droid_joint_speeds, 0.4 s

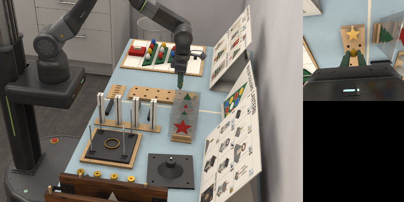R joints -4 49 71 0 60 4, 645 -19 88, 0 1 -100, 0 -100 -1, 23. Torso joints 433. Base. Camera 760 -1529 1041, -13 81 -57, 98 17 2

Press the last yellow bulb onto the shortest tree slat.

[-0.40, -0.04, -0.04, 0.00, 0.08, 0.40, 1.00, 0.000, 0.000, 0.000, 0.000]
